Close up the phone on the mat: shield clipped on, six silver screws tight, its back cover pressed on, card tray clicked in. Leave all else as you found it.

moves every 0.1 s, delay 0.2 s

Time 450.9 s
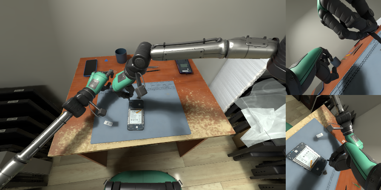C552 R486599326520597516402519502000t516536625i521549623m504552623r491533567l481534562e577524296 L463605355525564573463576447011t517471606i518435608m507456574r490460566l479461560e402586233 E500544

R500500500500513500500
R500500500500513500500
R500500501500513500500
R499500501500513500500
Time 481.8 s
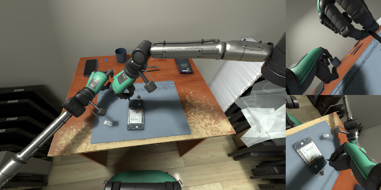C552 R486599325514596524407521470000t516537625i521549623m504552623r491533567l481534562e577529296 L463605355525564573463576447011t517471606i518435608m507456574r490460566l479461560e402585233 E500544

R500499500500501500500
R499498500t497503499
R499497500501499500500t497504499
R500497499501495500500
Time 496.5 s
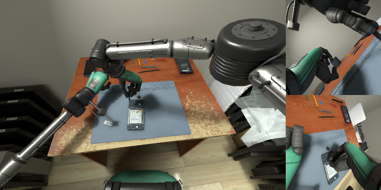C552 R487599328492596472581522554000t514535624i521550623m504552623r491533567l481534562e548529298 L463605354525564573463576447011t517471606i518435608m507456574r490460566l479461560e402585233 E500544

R502501499500515500500
R501500499500512500500
R500500499500507500500
hold
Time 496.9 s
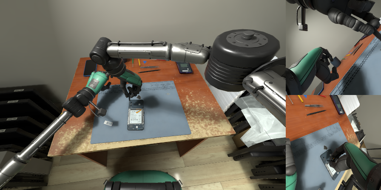C552 R488599328486596475591522535000t514535624i521550623m504552623r491533567l481534562e547533298 L463605355525564573463576447011t517471606i518435608m507456574r490460566l479461560e402586233 E500544

hold
R497498499501501496500
R495497498502501493500
R495497498502498494500
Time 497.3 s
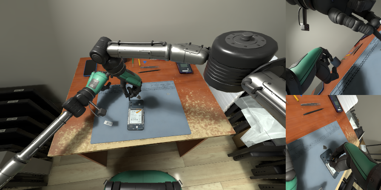C552 R487599328489596476593519532000t514535624i521550623m504552623r491533567l481534562e546533297 L463605355525564573463576447011t517471606i518435608m507456574r490460566l479461560e403586233 E500544

R498497499501492497500
R499498500501481500500e506503501
R499499501500469500500
R498500500500456500500e519500503
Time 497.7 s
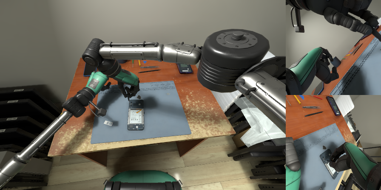C552 R486598328495597477589515544000t514535624i521550623m504552623r491533567l481534562e544533297 L463605355525564573463576447011t517471606i518435608m507456574r490460566l479461560e403585233 E500544

R497499500501447500500
R497500498501442501500
R497499498500441501500
R498499497500441500500
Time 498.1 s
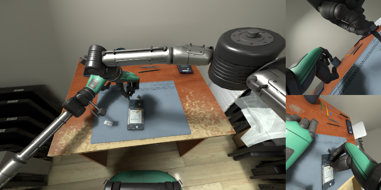C552 R486598327513597480531515594000t514535624i521550623m504552623r491533567l481534562e552531298 L463605355525564573463576447011t517471606i518435608m507456574r490460566l479461560e402585233 E500544

R499500496500442500500
R500500496500442500500e539493496
R500500496500441501500e539493494
R501499497500441501500e535494493
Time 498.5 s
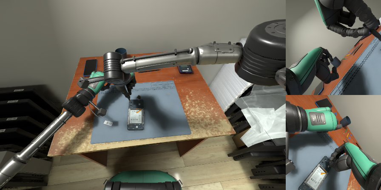C552 R485598326524597493462516591000t514535624i521550623m504552623r491533567l481534562e566528298 L463605355525564573463576447011t517471606i518435608m507456574r490460566l479461560e402585233 E500544

R502500497500442501500
R501499498500445501500
R501500498500448501500
R502500499499451501500
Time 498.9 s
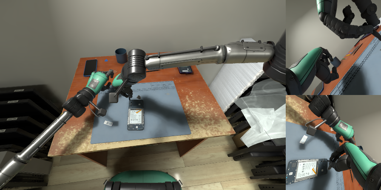C552 R485598326520597514405515528000t514535624i521550623m504552623r491533567l481534562e578527295 L463605355525564573463576447011t517471606i518435608m507456574r490460566l479461560e402586233 E500544

R503500499499451501500
R503500499499450500500e496515501
R503500500500446500500
R503500500500442500500
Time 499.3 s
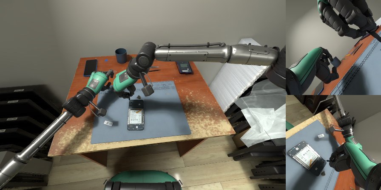C552 R486599326507597523409515461000t514535624i521550623m504552623r491533567l481534562e580532295 L463605355525564573463576447011t517471606i518435608m507456574r490460566l479461560e402586233 E500544

R503500500500440501500e470512506
R503500501500443501500
R502500502500452500500
R501500501500464499500
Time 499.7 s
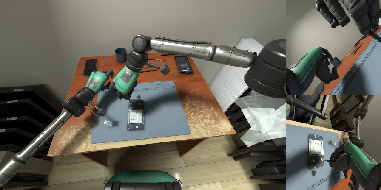C553 R487598326489597521456514412000t514535624i521550623m504552623r491533567l481534562e569537297 L463604354525564573463576447011t517471606i518435608m507456574r490460566l479461560e402585233 E500544

hold
R501501500501498499500
R501501500501506500500e504497500
R500501500500508500500
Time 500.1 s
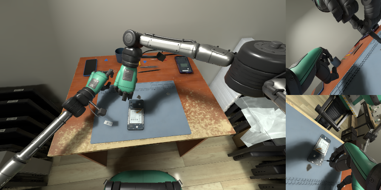C553 R487598326484597518483515403000t514535624i521550623m504552623r491533567l481534562e563537297 L463605354525564573463576447011t517471606i518435608m507456574r490460566l479461560e403585233 E500544

R500500500500507500500
R500501499500506500500
hold
R500500500
